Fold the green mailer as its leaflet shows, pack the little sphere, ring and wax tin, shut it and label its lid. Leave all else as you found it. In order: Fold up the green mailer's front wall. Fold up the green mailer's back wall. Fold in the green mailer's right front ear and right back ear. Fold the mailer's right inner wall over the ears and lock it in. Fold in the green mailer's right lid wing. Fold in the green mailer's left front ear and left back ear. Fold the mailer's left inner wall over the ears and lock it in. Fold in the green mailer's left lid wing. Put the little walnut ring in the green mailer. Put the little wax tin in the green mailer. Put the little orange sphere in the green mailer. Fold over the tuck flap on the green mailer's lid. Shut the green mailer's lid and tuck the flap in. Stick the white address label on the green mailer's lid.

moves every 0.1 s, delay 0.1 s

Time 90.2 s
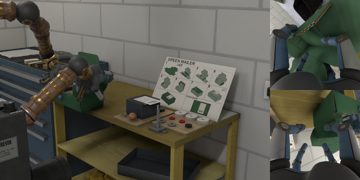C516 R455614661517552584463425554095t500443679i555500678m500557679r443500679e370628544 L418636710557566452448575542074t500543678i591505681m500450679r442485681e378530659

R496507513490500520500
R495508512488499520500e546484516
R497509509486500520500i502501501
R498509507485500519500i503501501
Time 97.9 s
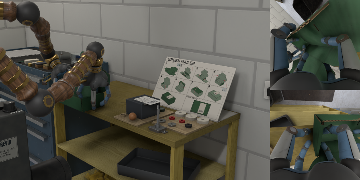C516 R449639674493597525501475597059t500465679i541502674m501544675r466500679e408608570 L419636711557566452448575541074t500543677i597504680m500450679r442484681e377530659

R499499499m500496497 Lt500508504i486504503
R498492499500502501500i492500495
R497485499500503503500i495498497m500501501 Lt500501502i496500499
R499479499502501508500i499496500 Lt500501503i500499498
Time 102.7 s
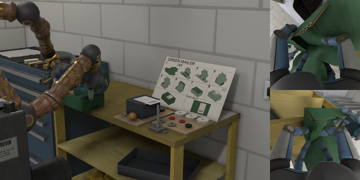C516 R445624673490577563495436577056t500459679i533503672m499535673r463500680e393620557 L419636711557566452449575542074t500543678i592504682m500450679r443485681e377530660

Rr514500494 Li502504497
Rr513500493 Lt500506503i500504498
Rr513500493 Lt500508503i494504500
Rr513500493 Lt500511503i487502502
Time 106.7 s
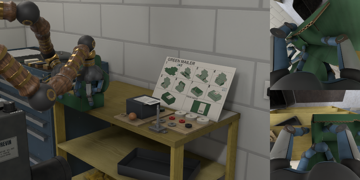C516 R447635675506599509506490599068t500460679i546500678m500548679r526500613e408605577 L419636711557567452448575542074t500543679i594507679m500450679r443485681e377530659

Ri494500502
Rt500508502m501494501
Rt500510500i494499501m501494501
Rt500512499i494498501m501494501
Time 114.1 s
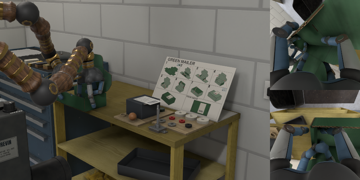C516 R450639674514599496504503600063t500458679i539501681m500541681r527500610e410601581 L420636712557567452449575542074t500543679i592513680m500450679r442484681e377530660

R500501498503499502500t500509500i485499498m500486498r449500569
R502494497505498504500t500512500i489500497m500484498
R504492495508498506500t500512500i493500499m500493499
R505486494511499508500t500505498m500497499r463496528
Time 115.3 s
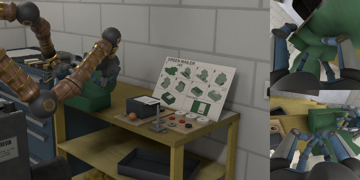C516 R463611661478583551502448585008t500486669i515499673m503513673r503500666e413607563 L420636712557567452449575542074t500543678i594505681m500450679r443482681e377530660

R528479516506503519500t500488509i509501505m497510506r474500513 Lt500508502i496493501
R529483525502505521500t500489509i510502506 Lt500509502i494500501
R520488520500504515500t500492507
R507495508500503506500t500501499i496501498m500495497r499500500
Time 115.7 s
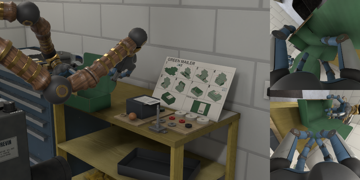C516 R475601668458569559520444581024t500477678i520500677m500520677r483500676e425595569 L420636712557566452449575542074t500543678i594499681m500450679r443482681e377530660

Rt500501501i502500501m500502501r496500502
Rt500500501
hold
R499501501
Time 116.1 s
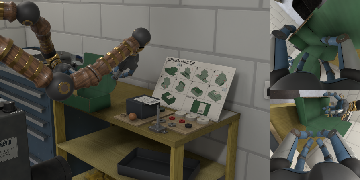C516 R476601669457568559523445580025t500477679i522500678m500522678r478500678e427592571 L420636712557566452449575542075t500544678i594500681m500450679r443483681e377530660

R500503502500499500500
R502508504500497500500
R503513506500497499500
R498517509
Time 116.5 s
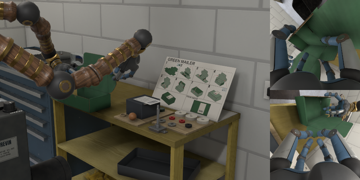C516 R477603670455568558521445581027t500477679i523500679m500523679r477500679e428591571 L420636712557566452449575542075t500544678i594500681m500450679r443483681e377530660

R491518511499503501500
R487516514498508503500
R487513514497512504500e489511500
R491510510497516507500
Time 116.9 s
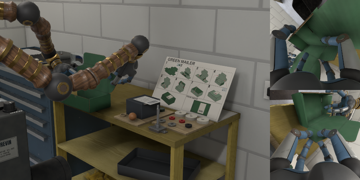C516 R474610676458568560528447580027t500477679i523500679m500523679r477500679e425593573 L420636712557566452449575542075t500544678i594500681m500450679r443483681e377530660

R495505505497521509500
R494503500498524508500
R491503497500525507500
R489503495501526505500
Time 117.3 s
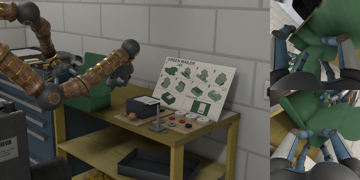C516 R472612677471566569558455568027t500477679i523499679m500523679r476501679e417602570 L420636712557566452448575542075t500544678i594499681m500450679r443483681e377530660

R488503494502527504500
R487503496502528504500
R487504498502528504500i500502500
R486504499503527504500i500503500r501495500
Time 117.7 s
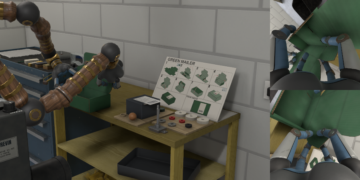C516 R469613675497563577583459537027t500477679i524498679m500523679r476503679e400615563 L420636712557567452449575542075t500544678i594500681m500450679r443483681e377530660

R485503499504527504500
R483503500505527505500r501494499
R480502502505525503500i499503499r501493499
R478502505502519498500
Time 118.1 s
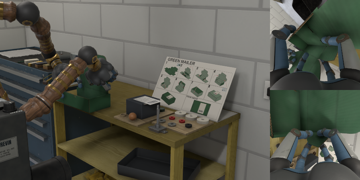C516 R464613675524559577593464498027t500477679i524499679m500523679r477502679e383623558 L420636712557567452449575542075t500544678i594500681m500450679r443483681e377530660

R478502508500514494500r500494500
R480503513499512494500i500500501
R483504516498511495500i500499501
R487504515498509497500
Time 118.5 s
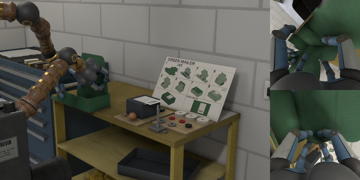C516 R456613678544557569588458478028t500477679i524501679m500524679r476499679e372626556 L420636712557567452449575542075t500545678i594500681m500450679r443483681e377530660

R490503511499505499500i500499500
R493502503499500499500r501499500
R496500493498494499500m502495498
R498496479496485499500r501501500
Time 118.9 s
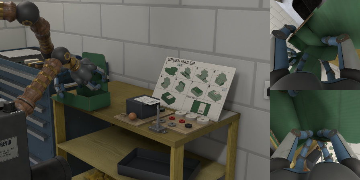C516 R454614680549557566586456474031t500476679i523500679m499527680r477497679e371626557 L420636712558566452448575542075t500544678i594500681m500450679r443484681e377530660

R501492469494478498500m502495498r501501500
R508490468494476498500r500502500
R513489471493475498500m501497498r500502500
R518487472492472497500m500499499
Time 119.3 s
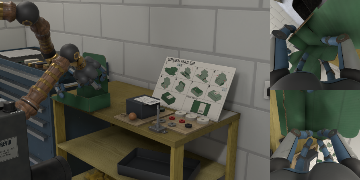C516 R455610668530561573588452505026t500476679i523500679m500522679r477498679e373627554 L420636712557566452449575542076t500545678i594500681m500450679r443483681e377530660

R518488475493474497500m500501501r500501500
R510493485496485498500
R502498495m499502501 Lt500500502i498509500
R499500500499499500500 Li496512499
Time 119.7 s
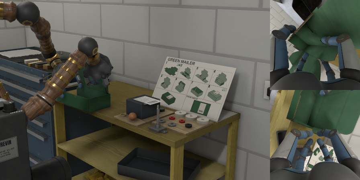C516 R460606660511566574580450532027t500476679i523500679m501523679r477500679e385623556 L420636712557567452448574542075t500544678i594500681m500450679r443483681e377530660

Lt500500503i495512499
R497501498497495497500t500504500i496500500m500497500r503500500 Lt500503502i493510499
R490501494489482489500t500505498i492500497m500493497r507500497 Lt500506502i492505501
R485501493482470482500t500501500i499500500m500499500r501500500 Lt500509501i490499502
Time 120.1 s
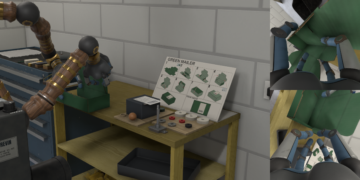C516 R459607659509569572576449540024t500478679i522500679m500522679r478500679e387622556 L420636712557567452448575542073t500542679i593511679m500450679r444482680e377530660

R484503495481466481500t500504498i494500497m500494497r506500497
R485505498483468482500t500510495i485500492m500486493r514500493
R486506501485471485500t500499501i501500501m500501501r499500501
R488508504487475488500t500502499i496500498m500496498r504500498
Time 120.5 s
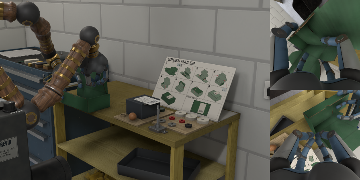C516 R452609657500584554531449580007t500486675i512500674m500512674r488499674e396618561 L420636712557566452449575542074t500543679i593510680m500450679r444483681e377530660

R489510507490480491500t500495503i508500504m500507504r493501504
R489511509493484493500
R488512511495488496500
R487512517497493498500
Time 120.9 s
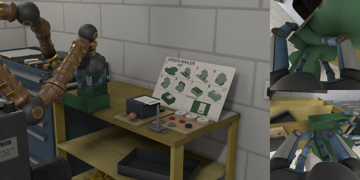C516 R448613660498591541500459591017t500481678i518500678m500518678r482500678e400614564 L420636712557566452449575542074t500543679i592510680m500450679r444483681e377530660

R484513530500496501500e505494511
R482517541502497505500
R485523544503498508500
R489528542503499509500
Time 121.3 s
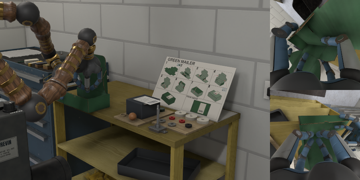C516 R441620674491591541496459591019t500481679i519500678m500519679r481500678e401613568 L420636712557566452449575542074t500543679i592510680m500450679r443483681e377530660

R493533533503499509500
R497535524503499508500
R498533517502500507500 Lt500502500i500494501
R498528511501500505500 Lt500504501i499490502
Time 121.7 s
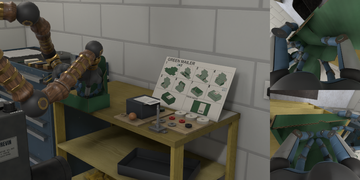C516 R438634688478588542499456590019t500481679i519500678m500519679r481500678e402610574 L420636712557566452449575542074t500543678i592510680m500450679r443483681e377530660

R499523505 Lt500505501i499488502
R499518501 Lt500508502i496488502
R499514499 Lt500510502i494493501
R499514500t500495502 Lt500511503i492501501
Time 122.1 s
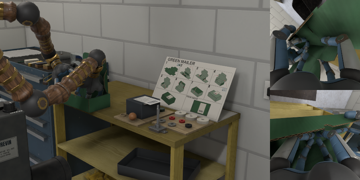C516 R438642690475587543500456590014t500486676i519500678m500519679r481501678e401610575 L420636712558566452449575542074t500543678i594497682m500450679r444483681e377530660

Rt500492504r498498501
Rt500489506r496496502
Rt500487507r495495503
Rt500485508r494495503 Lt500500501i498511499
R498511501t500483509r493494504 Li498512498
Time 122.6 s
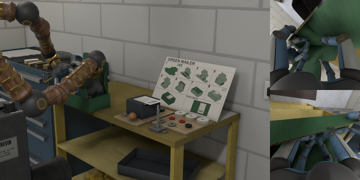C516 R438643690476587543500455589011t500488674i519500678m500519679r484503677e401610574 L420636712558566453449575542075t500545678i593499682m500450679r443484681e377530660

R498515500t500482509r492494504 Lt500500501i498512498
R498517500t500480510r492493504 Li497510498
R498517501t500478511r491492505 Lt500504501i496504500
Rt500476512r490491506 Lt500506501i495497502
